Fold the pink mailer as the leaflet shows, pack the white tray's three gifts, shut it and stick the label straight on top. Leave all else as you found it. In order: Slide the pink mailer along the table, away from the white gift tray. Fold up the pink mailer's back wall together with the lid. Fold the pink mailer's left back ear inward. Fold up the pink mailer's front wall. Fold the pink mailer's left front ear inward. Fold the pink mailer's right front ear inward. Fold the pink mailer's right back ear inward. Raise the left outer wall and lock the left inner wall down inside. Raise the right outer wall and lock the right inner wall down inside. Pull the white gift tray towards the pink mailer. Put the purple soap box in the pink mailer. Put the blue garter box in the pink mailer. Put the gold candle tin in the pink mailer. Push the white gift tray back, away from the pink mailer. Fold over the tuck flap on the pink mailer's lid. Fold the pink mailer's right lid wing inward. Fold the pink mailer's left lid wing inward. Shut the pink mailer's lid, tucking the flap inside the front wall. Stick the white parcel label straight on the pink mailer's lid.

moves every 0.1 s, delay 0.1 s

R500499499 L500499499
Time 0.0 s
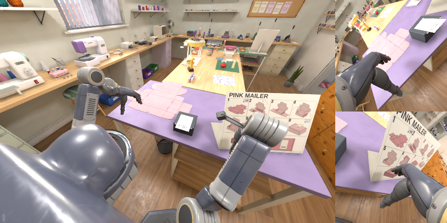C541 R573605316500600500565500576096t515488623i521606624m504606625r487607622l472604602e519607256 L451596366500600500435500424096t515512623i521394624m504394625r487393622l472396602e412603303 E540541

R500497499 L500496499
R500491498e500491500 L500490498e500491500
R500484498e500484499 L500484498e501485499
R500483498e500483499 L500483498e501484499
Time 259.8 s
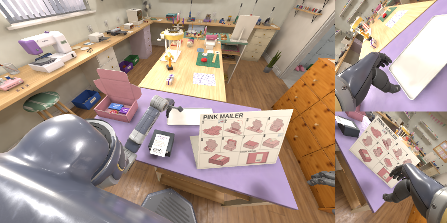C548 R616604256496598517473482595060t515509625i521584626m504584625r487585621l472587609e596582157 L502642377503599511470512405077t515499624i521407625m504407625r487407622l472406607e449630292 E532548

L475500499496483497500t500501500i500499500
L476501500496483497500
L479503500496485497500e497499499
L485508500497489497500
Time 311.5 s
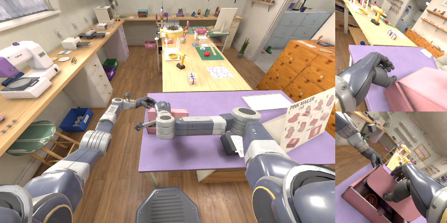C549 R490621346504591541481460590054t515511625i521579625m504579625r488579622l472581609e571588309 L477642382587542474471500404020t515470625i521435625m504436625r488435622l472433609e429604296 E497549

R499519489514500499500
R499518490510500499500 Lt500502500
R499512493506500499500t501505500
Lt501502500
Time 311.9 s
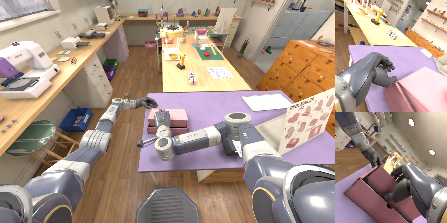C549 R489630342505580559481442579050t515514624i521580626m504578625r488574622l473576609e568594308 L477643382587542473471500404020t515471625i521435625m504436625r488435622l472433609e429604296 E497549

hold
Rt501501500i500496500
R500502500498499500500t501499500i500497500m500501500
R501505499492498500500
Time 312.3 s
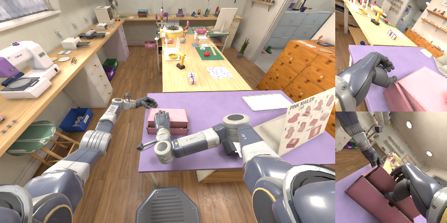C549 R489630342505579561481441578049t515516624i521581626m504578625r488574622l473576609e567594307 L477643382587542474471500404021t515471625i521435625m504436625r488435622l472433609e429604296 E497549

R501508498485497501500t501498500e512496499
R501508499484498500500i501497499e511495500
R501507500485499500500t500494501e507496500
R501506501484499500500 Lt500502500
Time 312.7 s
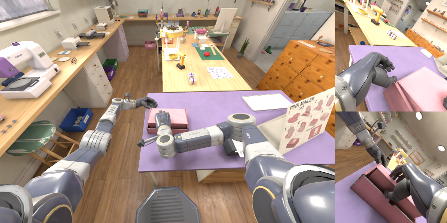C549 R489632341502588547479454586046t515520624i520581626m504580625r488574622l473576609e571593307 L477643382587542474471500404020t515471625i521435625m504436625r488435622l472433609e429604296 E497549

R501506500483499500500
R501505500483500500500t500494500
R500505500483500500500 Lt500501500
R500505501482500500500
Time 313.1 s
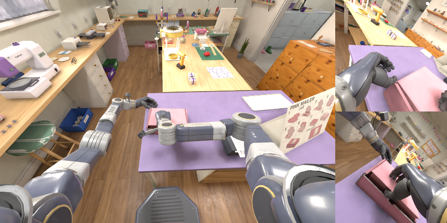C549 R490633341501597526479475595046t515519624i521581625m504580625r488574622l473576609e573592307 L477643382587542474471500404021t515471624i521435625m504436625r488435622l472433609e429604296 E497549

R501505501481500500500e501495502
R501505501481500500500i500499500e500494503
R500503501483500501500e499496502
R500501501490499501500t500497501i500500501r500506500l500506500 Lt500499500
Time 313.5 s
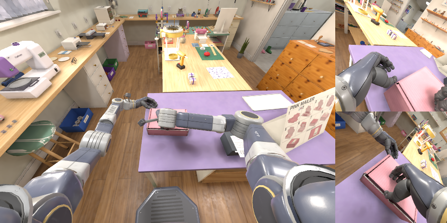C549 R490634341500600500480500598045t515518624i521579625m504578625r488574622l473576609e574590308 L477643382587542473471500404021t515472624i521435625m504436625r488435622l472433609e429604296 E497549

Rt500499501i500501501
Rm500502501
R500503499
Rm500502501
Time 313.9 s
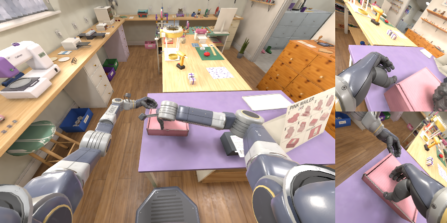C549 R489634341499600493479507598049t515515625i521579625m504578625r488580622l473582609e574589308 L477643382587542474471500404020t515471624i521435625m504436625r488435622l472433609e429604296 E497549

Rm501503501
R500501499 L498499499
R500492499500500499500t500500499 L488498501500499500500
R500481499502500499500m500503501 L477497503500497500500t500501500i500499500m500499500r500499500l501499500
R500475499504500500500m499500500 L473493501500497500500
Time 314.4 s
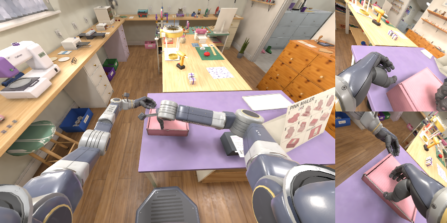C549 R490632341500600493479507598050t515515624i521580626m505580626r488580622l473582609e573589308 L474642383587542475472500404020t515471624i521435625m504436625r488435622l472433609e428603296 E497549

R500475498504500500500 L473489497501497500500t500503500i500497500m500497500r500497500l500497500
R500477498505500500500m500499499e499487506 L474483495501497500500
R500478498506500500500 L475481493500497500500t500504500i500497500m500496500r500496500l500497500
R500479498506500499500m500499500 L475480493500496500500l500498500
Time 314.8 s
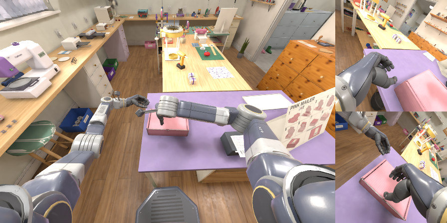C549 R490621341500600500479500598050t515515624i521580626m504580625r488580622l473582609e573584310 L462637383588542479477500403026t515473624i521433625m504433625r488432622l472430609e422604293 E497549

R501480498506500499500 L476481493500496500500
R501488499 L486488495
R500496499 L496496498
hold
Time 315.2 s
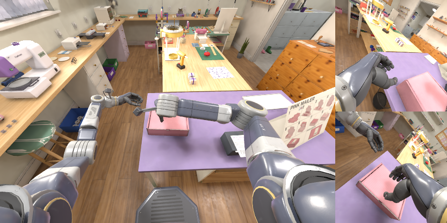C549 R490614341501600507479493598050t515515624i521580626m504579626r488580622l473582609e573580312 L454631381589542483481500402030t515476624i521431625m504430625r488430622l472429609e417607288 E497549

hold
hold
hold
R512499504504499502500t500501501i500499500m500499500r500499500l500499500 L498494494504504505500
R523499509508498503500t500500501r500498500l500498500 L496489490509508510500e490494498
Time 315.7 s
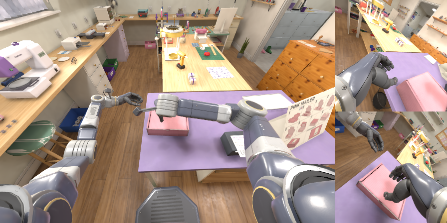C549 R489614340501600507479494598050t515515624i521580626m504579626r488580622l473582609e572580312 L454631381589542483481500402030t515476624i521431625m504430625r488430622l472429609e417607289 E497549

R528500510509498503500t500506500i500497500m500498500 L495487489511509513500
R527500509509498503500t500503500m500498500r500497500l500498500e534504481 L495487488511509513500
R526500510509498503500t500507499i500496500m500497500r500498500e533504479 L495488488511509512500
R526499510509498503500t500501500i500498500r500498500l500498500e533507476 L495488488511509512500
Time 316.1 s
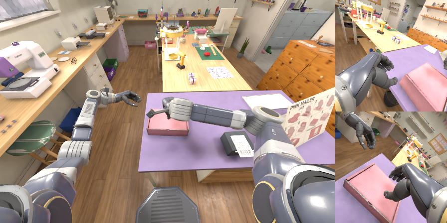C549 R500615345496598519477480595044t515518625i521577626m504577625r488578622l473580609e586583305 L451627377578560480468510406030t515476624i521431625m504430625r488430622l472429609e412606287 E497549

R526500510509498503500e531507474 L495488488511510512500
R526499510509498503500t500499500i500499500r500498500l500498500 L494488489511510512500
R526500510509497503500m500499500l500498500 L495488488511509512500
R526500510509497503500r500498500l500497500 L495488488511509512500
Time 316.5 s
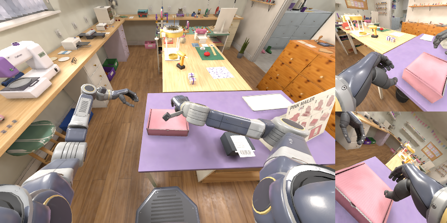C549 R511614351491594533475466591041t515520624i521575626m504575625r488576622l473578609e600586293 L447623373562576482452519414030t515476624i521431625m504430625r488430622l472429609e409605285 E497549

R526500510509498503500t500505499i500497499m500498499l500498500 L495489488511509512500
R526500510509498503500t500502500i500497500m500497500r500498500l500498500e519505469 L495489488511509511500
R526500509509498503500t500506499i500496499e517504469 L495490487510509511500
R525500508508498503500t500500501i500499500r500498500l500498500 L495490488510508511500
